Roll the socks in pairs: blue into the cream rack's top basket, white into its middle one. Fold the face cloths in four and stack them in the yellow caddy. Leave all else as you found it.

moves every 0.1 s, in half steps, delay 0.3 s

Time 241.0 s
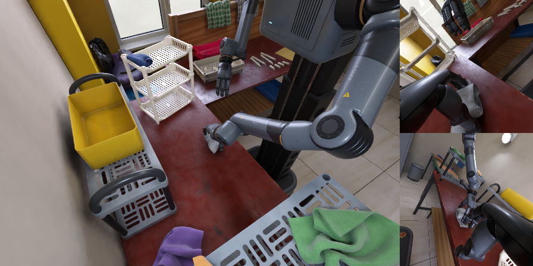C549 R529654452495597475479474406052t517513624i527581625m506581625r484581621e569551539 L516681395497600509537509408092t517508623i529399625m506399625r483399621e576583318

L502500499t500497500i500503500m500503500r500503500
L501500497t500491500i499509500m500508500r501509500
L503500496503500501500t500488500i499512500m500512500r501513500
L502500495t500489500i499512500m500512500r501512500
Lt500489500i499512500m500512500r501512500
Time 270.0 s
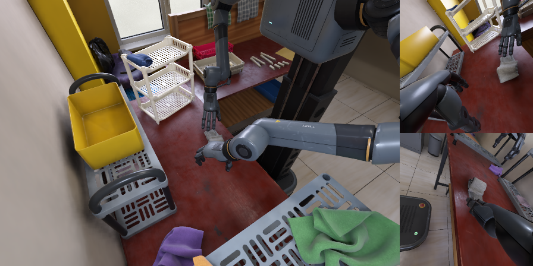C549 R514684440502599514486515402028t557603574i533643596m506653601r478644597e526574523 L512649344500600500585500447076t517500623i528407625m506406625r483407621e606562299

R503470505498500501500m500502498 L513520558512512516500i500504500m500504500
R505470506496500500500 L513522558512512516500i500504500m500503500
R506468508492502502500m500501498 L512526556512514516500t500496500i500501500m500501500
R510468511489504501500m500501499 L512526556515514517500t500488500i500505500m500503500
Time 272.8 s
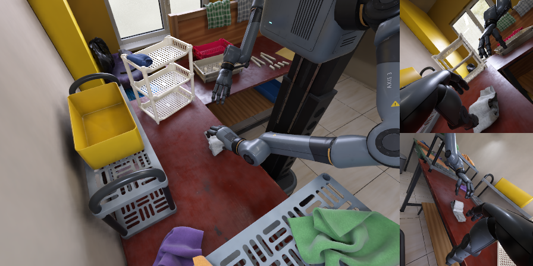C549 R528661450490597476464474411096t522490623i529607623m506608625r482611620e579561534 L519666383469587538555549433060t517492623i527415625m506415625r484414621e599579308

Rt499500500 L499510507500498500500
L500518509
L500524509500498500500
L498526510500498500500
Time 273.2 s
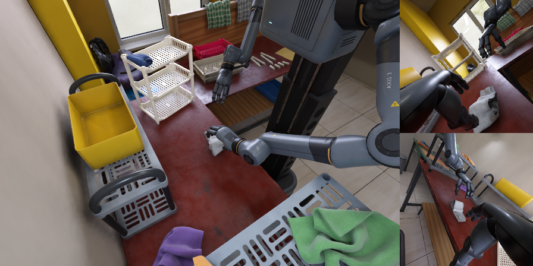C549 R528661450490597476464474411096t517487622i529607623m506607625r482607621e579561534 L519667384469587538555549433064t517494624i527413625m506413625r484413621e599580308

L497526508
L497526508
L496526506
L496520504
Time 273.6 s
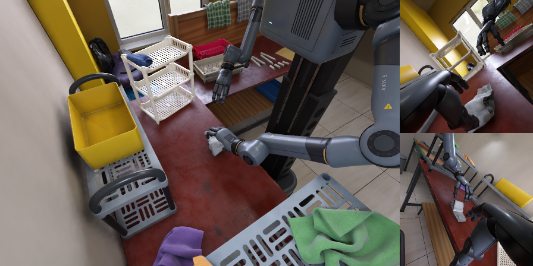C549 R528661450490597476464474411096t517487622i529607623m506607625r482607621e579561534 L519671386468587538556549434065t517494624i527413625m506412625r484412621e599583311

L496514502
L500508500
hold
hold
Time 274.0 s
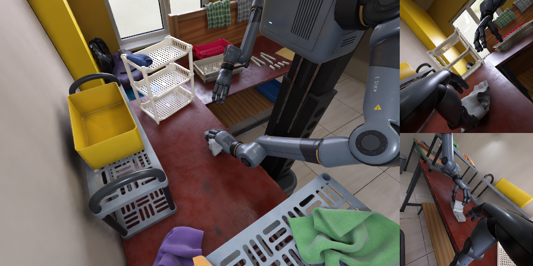C549 R528661450490597476464474411096t517487622i529607623m506607625r482607621e579561534 L518677387468587538556550434065t517494624i527413625m506412625r484412621e596586314

L500500500
Lt500497500i500502500m500503500r500503500
L498502501t500494500i500504500m500505500r500505500
Lm500505500r500505500
L500504500t500495500i500504500m500505500r500505500
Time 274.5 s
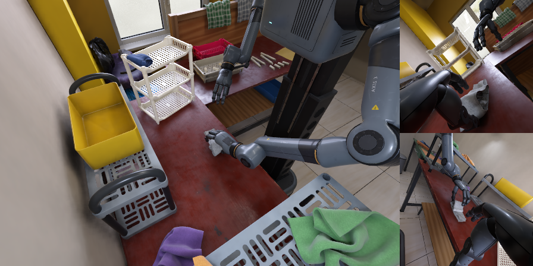C549 R528661450490597476464474411096t517487622i529607623m506607625r482607621e579561534 L518678387468587538557549434065t517494624i527413625m506412625r484413621e596587314

L500504500t500496500i500504500m500505500r500505500
Lt500496500i500504500m500505500r500505500
L499502503t500496500i500505500m500505500r500505500
L499504503t500496500i500505500m500505500r500505500
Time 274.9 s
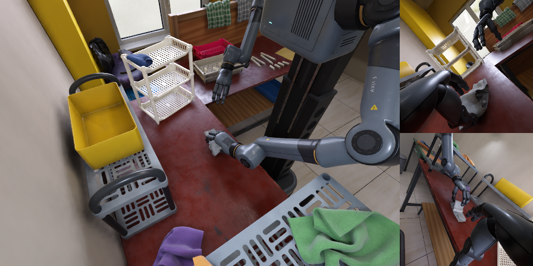C549 R528661450490597476464474411096t517487622i529607623m506607625r482607621e579561534 L518678387468587538557549434054t517488624i527417625m506418625r484418621e596587314

L500504500t500496500i500505500m500505500r500505500
L500504500t500496500i499505500m500505500r500505500
Lt500496500i499506500m500505500r500504500
L498504501t500496500i499506500m500505500r500504500
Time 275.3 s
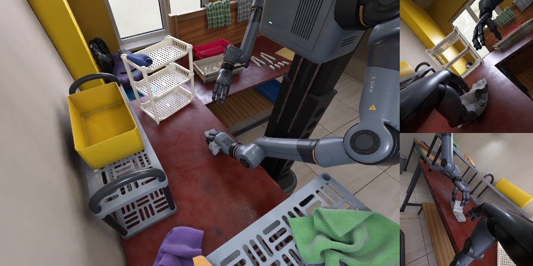C549 R528661450490597476464474411096t517487622i529607623m506607625r482607621e579561534 L517679387468587538557549434043t517484623i526423625m506424625r485425621e595587315

Lt500496500i499506500m500505500r500504500
L500504500499500498500t500496500i499506500m500505500r500504500
L500504500t500496500i499506500m500505500r500504500
L499504503t500496500i499506500m500505500r500504500
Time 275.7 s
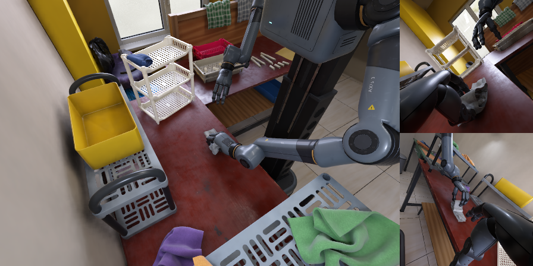C549 R528661450490597476464474411096t517487622i529607623m506607625r482607621e579561534 L517680387468587538557549434031t517478623i526431625m506431625r485430621e595588315

L499504503t500496500i499507500m500505500r500504500
L500504500t500496500i499507499m500506499r500504500
L500506500t500496500i499507499m500506499r500504500
Lt500496500i499507499m500505500r500504500
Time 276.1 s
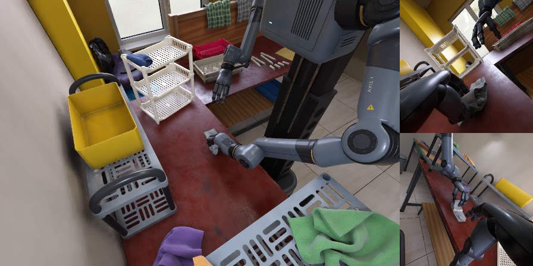C549 R528661450490597476464474411096t517487622i529607623m506607625r482607621e579561534 L517680388469587537557549434020t517473623i525438625m506437625r486435621e594588316

L498506501t500496500m500505500r500504500
Lt500496500i499506500m500505500r500504500
L500506500t499500500i499507499m500507499r500504500
Li500503499m500507499r500504500
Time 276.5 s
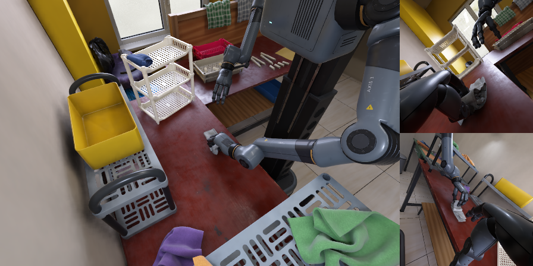C549 R528661450490597476464474411096t517487622i529607623m506607625r482607621e579561534 L517681388469587537557549434013t517471624i524442625m506441625r486440621e594588316

L500508500497500499500t500498500i500503499m500503499r500505500
Lt500492499i499507498m500503498r501509500
Lt501487497i499511497m500504497
Lt501484496i499513496m500506497
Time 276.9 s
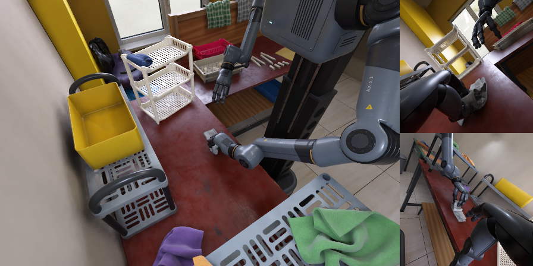C549 R528661450490597476464474411096t517487622i529607623m506607625r482607621e579561534 L517681388469588537557548434011t517471624i524443626m506444626r487445621e594588316

Lt501484495m500507497
hold
L502506499i499513495
L503498496496502497500
L501490493492504493500
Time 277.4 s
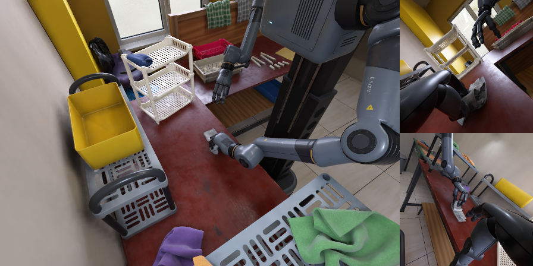C549 R528661450490597476464474411096t517487622i529607623m506607625r482607621e579561534 L517681388469588537557548433008t517469624i524445626m506443625r487452621e594588316

L500480491485508487500i499512496
L499472494479510484500
L498470501475512481500
L498474505474512479500
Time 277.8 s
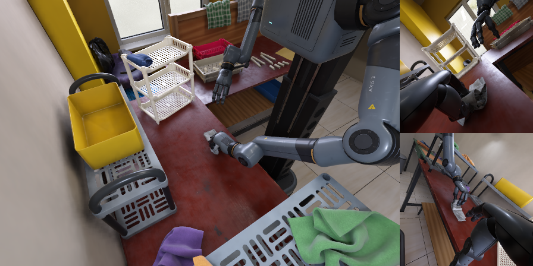C549 R528661450490597476464474411096t517487622i529607623m506607625r482607621e579561534 L518679387473590534557543430008t517469624i524446626m506444625r487452621e594587315

L497478508473510482500
L495482509473508482500
L495484509473508482500
L496486511471510483500
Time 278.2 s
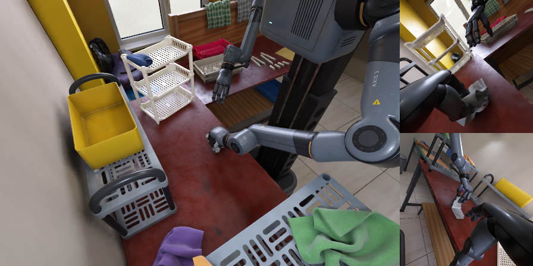C549 R528661450490597476464474411096t517487622i529607623m506607625r482607621e579561534 L518674387488598518556521420008t517470624i524446626m506445625r487452621e590581311

L497488513471510483500m500505498
L495490516472508485500t502483495i499511496
L494492519472508485500
L495494518471508483500m500505498
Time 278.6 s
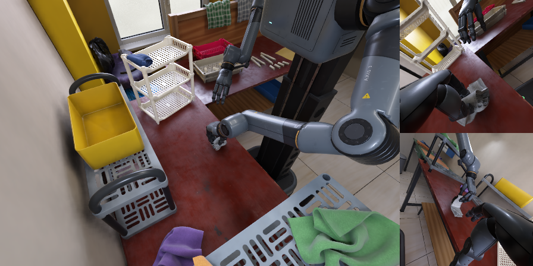C549 R528661450490597476464474411096t517487622i529607623m506607625r482607621e579561534 L517671388503600495551494414007t517470624i524447626m506445625r487452621e579578312

L494494519470508484500
L494496519471508486500
L494498519471506486500
L494498519471506486500i499511496
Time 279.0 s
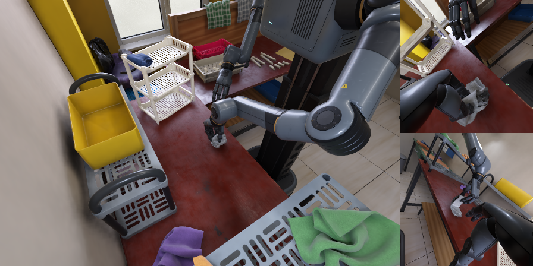C549 R528661450490597476464474411096t517487622i529607623m506607625r482607621e579561534 L517670391513596476545473415007t517470624i524447626m506446625r487452621e570576317

L495498521471508486500
L495500522470508488500
L494502523470506488500
L493504526470504488500
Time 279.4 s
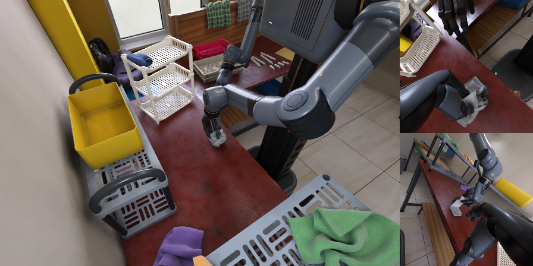C549 R528661450490597476464474411096t517487622i529607623m506607625r482607621e579561534 L516669394521587455536450421007t517470624i524447626m506446625r487452621e558576327

L492508529470504488500
L491512531470504488500i499511496
L492510529475502490500
L495508522483502493500e502516564
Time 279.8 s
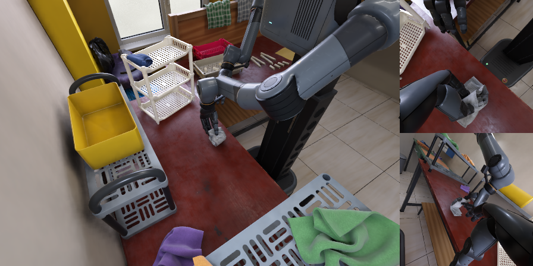C549 R528661450490597476464474411096t517487622i529607623m506607625r482607621e579561534 L514669398527572436528431433007t517470624i524447626m506446625r487452621e548576343

Le506514530
L501502502
hold
hold
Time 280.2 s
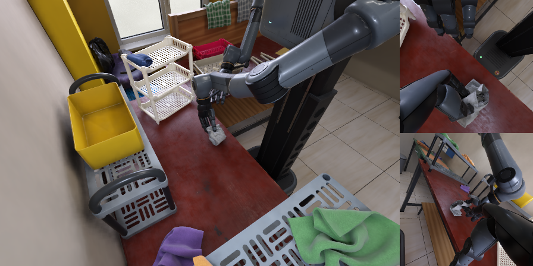C549 R528661451490597476464474411096t517487622i529607623m506607625r482607621e579561534 L513671403531558425521419446006t516470624i524447626m506446625r487452621e546580362

hold
L498500505501498502500
L498502510503496501500e509512505
L498504514505494502500e512518507
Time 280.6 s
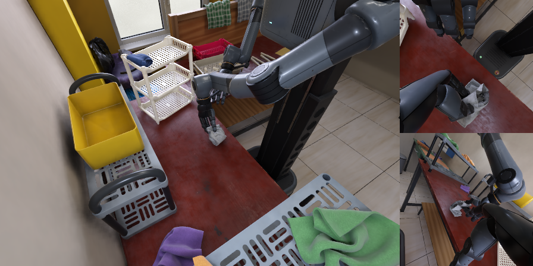C549 R528661450490597476464474411096t517487622i529607623m506607625r482607621e579561534 L513671403530559425521419445006t516470624i524447626m506446625r487452621e546580362

L499506516505494502500e512516505
L499508516506494504500e508512507
L499510516506494504500e507508505
L499512516506494504500
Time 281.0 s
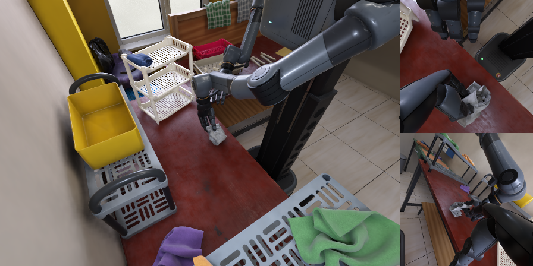C549 R528661450490597476464474411096t517487622i529607623m506607625r482607621e579561534 L512672406532561428524421444006t516470624i524447626m506446625r487452621e548582363

L498514514506496504500
L498512510505498502500
L499508507503498501500
L499504503
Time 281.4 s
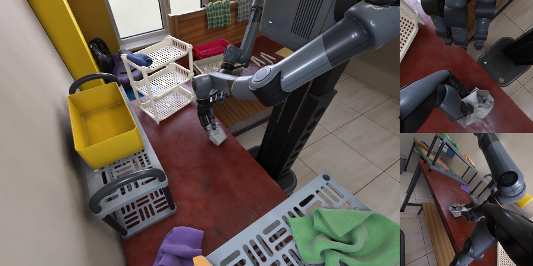C549 R528661450490597476464474411096t517487622i529607623m506607625r482607621e579561534 L512675410533565432529424441006t516470624i524447626m506446625r487452621e549584364

L500502500
hold
hold
L499502503514500506500
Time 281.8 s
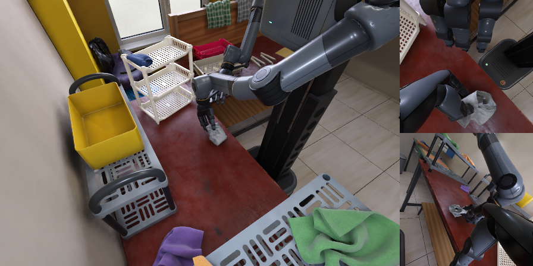C549 R528661450490597476464474411096t517487622i529607623m506607625r482607621e579561534 L512676410534566433530425441006t516470624i524447626m506446625r487452621e550584365

L497502504527500514500t501491498i500502499m500497500r499492502
L496500502533500517500t501506500i501484501m500483501r498480502
L498498501535500516500t501517500i502478500m500478500r497470501
L499496503534498514500t501520500i502477499m500482499r498477500
L499494503532498515500i502482498m500486499r499489498
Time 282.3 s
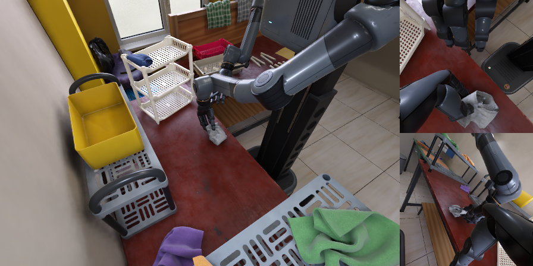C549 R528661451490597476464474411096t517487622i529607623m506607625r482607621e579561534 L511676411530574440533433434007t516470624i524447626m506445625r487451621e551585359

L499494503532500515500t500506500i501491499r499493498
L500494500533500517500m500496500
L500496500533500517500t500499500
L500494500532500515500
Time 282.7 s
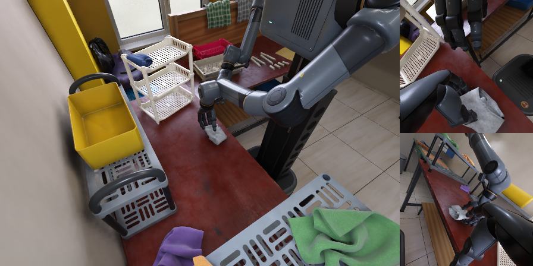C549 R528661450490597476464474411096t517487622i529607623m506607625r482607621e579561534 L511676413519591463541459419050t517488624i527420625m506421624r485423622e559587342

L500492500532500515500e534504461
L500494500532500515500
L500494500532500515500
L499490498532498515500
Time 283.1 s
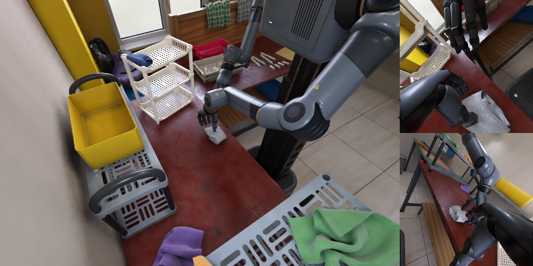C549 R528661450490597476464474411096t517487622i529607623m506607625r482607621e579561534 L510675414507599487544485412052t517488624i527419625m506419624r484419621e567589333

L501482497527498514500
L500474496523500511500
L501468497523500511500
L501468493523498511500
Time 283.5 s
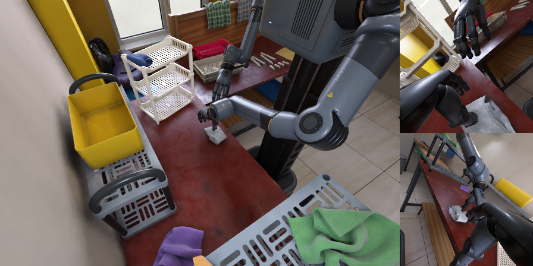C549 R528661450490597476464474411096t517487622i529607623m506607625r482607621e579561534 L510673415495599510545511411052t517488624i527419625m506419624r484419621e575590327

L506474481514496506500
L508484467503492501500
L506488459497488499500
L506488459497488499500
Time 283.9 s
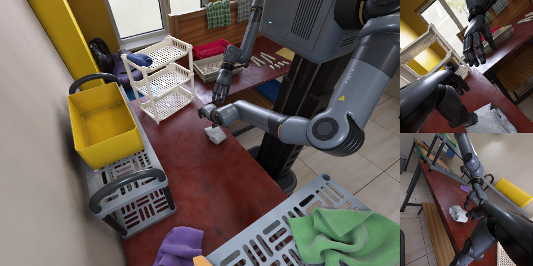C549 R528661450490597476464474411096t517487622i529607623m506607625r482607621e579561534 L510666414488596525544528414052t517488624i527419625m506419624r484419621e578587322

L506488459499488498500
L505490460499488498500
L506490459497488499500
L506488459497490499500
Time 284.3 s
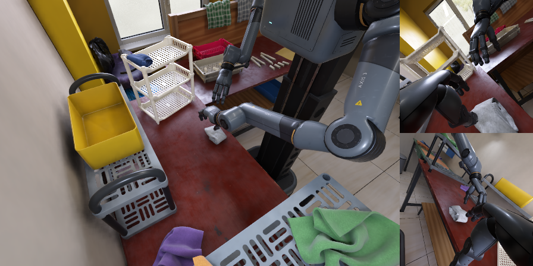C549 R528661450490597476464474411096t517487622i529607623m506607625r482607621e579561534 L511662405485596524551528419052t517488624i527419625m506419624r484419621e588587316

L506488459497490499500
L506488459499488498500
L506488459499488498500
L506488457497488499500
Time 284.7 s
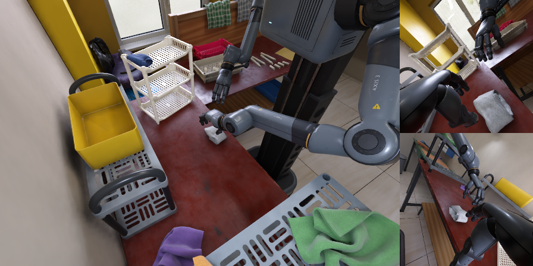C549 R528661450490597476464474411096t517487622i529607623m506607625r482607621e579561534 L513660398484596522557527422052t517488624i527419625m506419624r484419621e594586314

L500486446496486497500
L496484433493484495500
L493484428491484491500
L495486427491484491500
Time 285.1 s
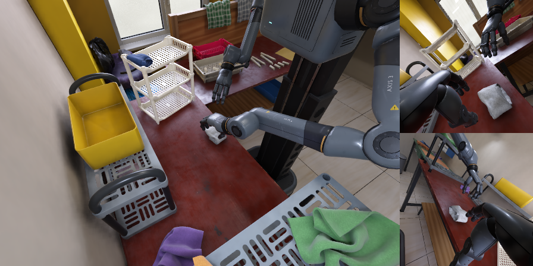C549 R528661450490597476464474411096t517487622i529607623m506607625r482607621e579561534 L514658388483597519564525427052t517488624i527419625m506419624r484419621e602584311

L493484428492484493500
L493484428494484492500
L493482428493484490500
L492484426493484490500
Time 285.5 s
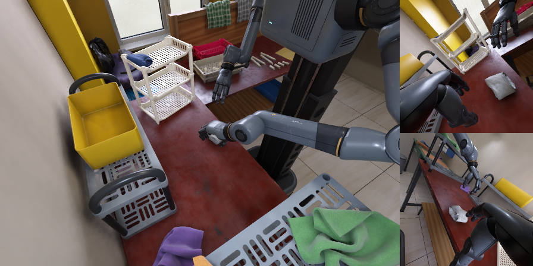C549 R528661450490597476464474411096t517487622i529607623m506607625r482607621e579561534 L513654373487598512573518435052t517488624i527419625m506419624r484419621e606579307

L492484426493484490500
L494486429494484492500
L497490457496490496500
hold
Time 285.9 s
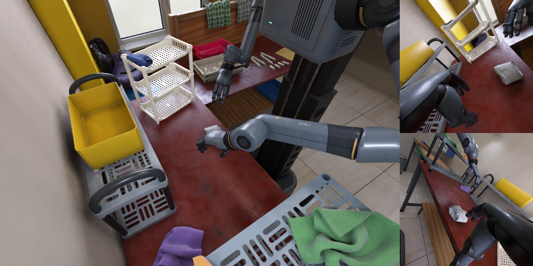C549 R528661450490597476464474411096t517487622i529607623m506607625r482607621e579561534 L512650355493600505583509445052t517488624i527419625m506419624r484419621e608569302

hold
hold
hold
R496500488498494501500t500503501i499492502m500497500r500497500
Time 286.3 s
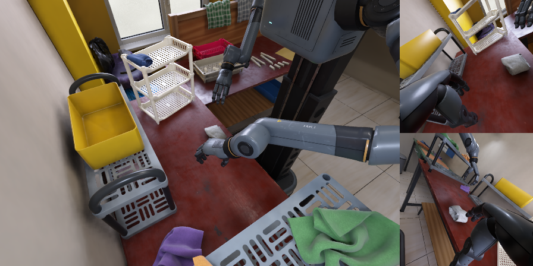C549 R528661450490597476464474411096t517487622i529607623m506607625r482607621e579561534 L511649347496600502586505450052t517488624i527419625m506419624r484419621e609567301

R494500474495488503500t500505502m500495500r500495500
R489500459492480502500
R485500447490474503500t500505501m500495500r500496500
R481500443488472504500t500502500m500501500r500497500
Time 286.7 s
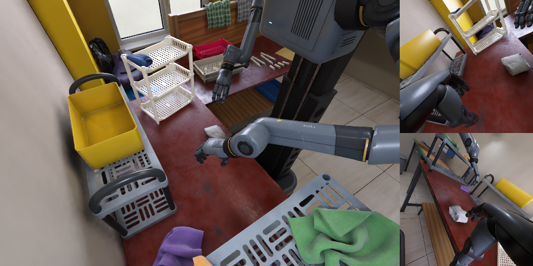C549 R527661449490596475465473410096t517487622i529605623m506607625r482606621e577561534 L511649347496600502586505449052t517488624i527419625m506419624r484419621e609567301

R480502441487472502500t500506501i500496500m500498500
R478502442489470501500t500501500i500500499m500500499
R476506443491470500500t500506501i500498500m500497500
R474514444493470499500t500499500i500502500
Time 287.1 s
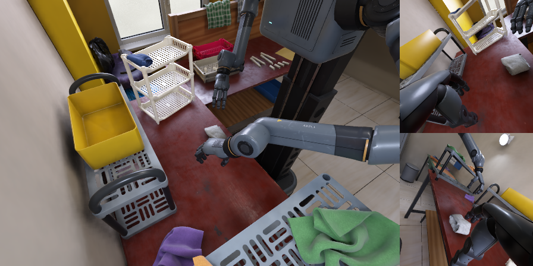C549 R525661438493594467482466408090t517494624i528599625m506601625r483600621e563567534 L511649347496600502586505449052t517488624i527419625m506419624r484419621e609567301

R472522443493470499500e409538456
R469530446495472498500e421542448
R473534449495474498500e428540444
R478530460497478499500e442530451
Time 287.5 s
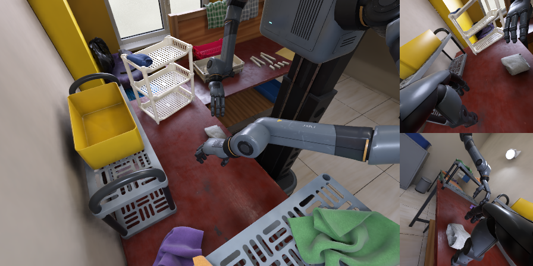C549 R520664424502591460505460409085t517497624i528598625m506600625r483600621e538576527 L511649347496600502586505449052t517488624i527419625m506419624r484419621e609567301

R483522470497484499500
R490510485
R498502496500498500500
hold
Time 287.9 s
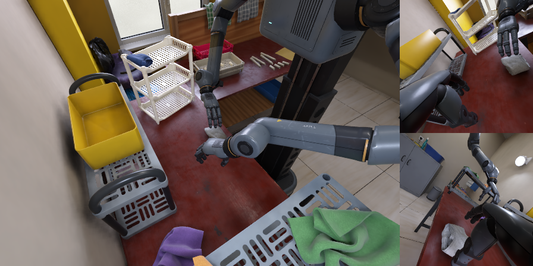C549 R514670414510590458521457412087t517495624i528598625m506599625r483600621e526583516 L511649347496600502586505449052t517488624i527419625m506419624r484419621e609567301

hold
R502508499
R504516498
R506518499
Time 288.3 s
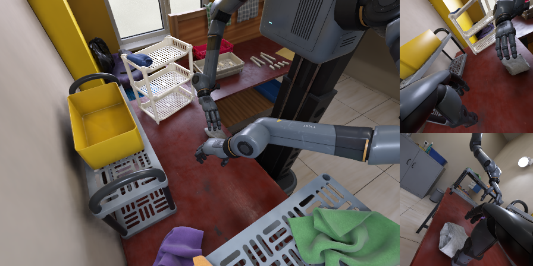C549 R514671413511590458523456413087t517495624i528598625m506599625r483600621e525583515 L511649347496600502586505449052t517488624i527419625m506419624r484419621e609567301

R506518499
R506518499
R506516499
R503510501
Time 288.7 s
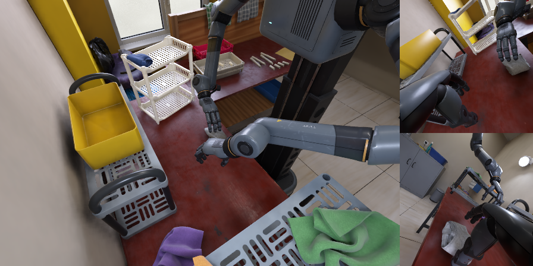C549 R515674413511590458523456413087t517495624i528598625m506599625r483600621e526586514 L511649347496600502586505449052t517488624i527419625m506419624r484419621e609567301

hold
hold
R500502500t500504500i500495500m500495500r500495500
R500502500497500499500
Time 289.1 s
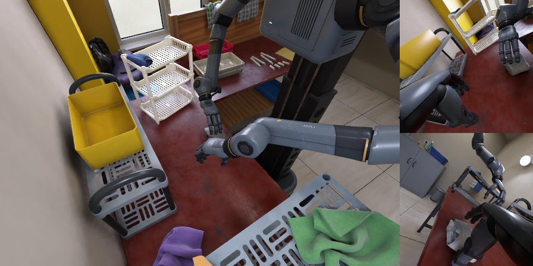C549 R515677412511590458523456413087t517495624i528598625m506599625r483600621e527587513 L511649347496600502586505449052t517488624i527419625m506419624r484419621e609567301

R500504500
Rt500503500i500496500m500495500r500495500
R500506500t500504500i500496500m500495500
R500506500497500499500i500496500m500495500r500495500
R500506500t500504500i500496500m500495500r500495500
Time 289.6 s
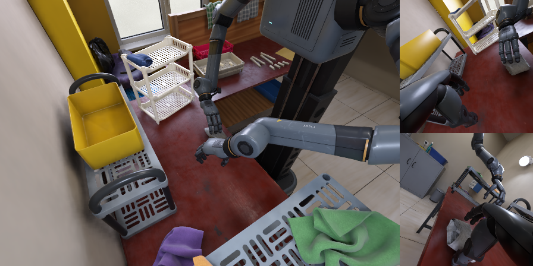C549 R515677412511589457523455413079t517498624i528593625m506595625r483595621e527587513 L511649347496600502586505449052t517488624i527419625m506419624r484419621e609567301

R500508500497500499500t500504500i500496500m500495500r500495500
R500508500497500499500t500504500i500496500m500495500r500495500
R501508497496500500500t500505500i500495500m500495500r500495500
R501510497t500505500i500495500m500495500r500495500
